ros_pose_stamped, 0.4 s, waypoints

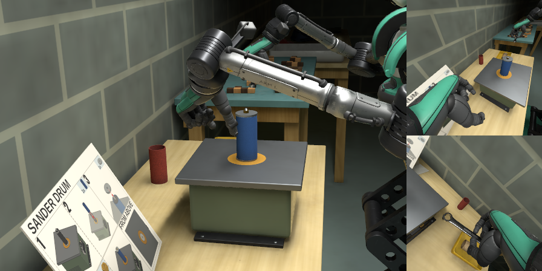R 484 -290 308, 0 -1 -100, 99 17 0, 1, tips 18 34 106, 18 58 108, 6 43 68, -10 41 61, -21 38 54. L 450 327 349, -29 -40 -87, -81 59 0, 31, tips 15 -14 125, 15 -75 125, 6 -44 74, -10 -40 66, -21 -39 60. Base. Camera 237 1272 633, 24 -92 -30, -97 -24 -4
right_pose: {position: {x: 0.4839, y: -0.2896, z: 0.3080}, orientation: {x: 0.645, y: 0.764, z: -0.004, w: 0.003}}
right_gripper: {position: 0.0014}
right_thumb: {thumb_x: 0.0179, thumb_y: 0.0341, thumb_z: 0.1064}
right_index: {index_x: 0.0184, index_y: 0.0577, index_z: 0.1077}
right_middle: {middle_x: 0.0063, middle_y: 0.0433, middle_z: 0.0682}
right_ring: {ring_x: -0.0095, ring_y: 0.0413, ring_z: 0.0606}
right_little: {little_x: -0.0207, little_y: 0.0381, little_z: 0.0542}
left_pose: {position: {x: 0.4500, y: 0.3274, z: 0.3486}, orientation: {x: 0.439, y: -0.861, z: 0.114, w: 0.228}}
left_gripper: {position: 0.0308}
left_thumb: {thumb_x: 0.0153, thumb_y: -0.0135, thumb_z: 0.1246}
left_index: {index_x: 0.0151, index_y: -0.0748, index_z: 0.1254}
left_middle: {middle_x: 0.0061, middle_y: -0.0438, middle_z: 0.0742}
left_ring: {ring_x: -0.0098, ring_y: -0.0403, ring_z: 0.0660}
left_little: {little_x: -0.0209, little_y: -0.0385, little_z: 0.0596}
base: {forward: 0.0000, left: 0.0000, turn_left: 0.000}

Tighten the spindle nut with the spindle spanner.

right_pose: {position: {x: 0.4763, y: -0.1881, z: 0.3390}, orientation: {x: 0.671, y: 0.741, z: -0.005, w: 0.003}}
right_gripper: {position: 0.0000}
right_thumb: {thumb_x: 0.0182, thumb_y: 0.0367, thumb_z: 0.1047}
right_index: {index_x: 0.0190, index_y: 0.0554, index_z: 0.1062}
right_middle: {middle_x: 0.0062, middle_y: 0.0434, middle_z: 0.0687}
right_ring: {ring_x: -0.0096, ring_y: 0.0409, ring_z: 0.0609}
right_little: {little_x: -0.0205, little_y: 0.0380, little_z: 0.0541}
left_pose: {position: {x: 0.4590, y: 0.3228, z: 0.3440}, orientation: {x: 0.523, y: -0.781, z: 0.079, w: 0.332}}
left_gripper: {position: 0.0196}
left_thumb: {thumb_x: 0.0152, thumb_y: -0.0179, thumb_z: 0.1247}
left_index: {index_x: 0.0151, index_y: -0.0710, index_z: 0.1254}
left_middle: {middle_x: 0.0063, middle_y: -0.0436, middle_z: 0.0739}
left_ring: {ring_x: -0.0108, ring_y: -0.0402, ring_z: 0.0660}
left_little: {little_x: -0.0210, little_y: -0.0395, little_z: 0.0596}
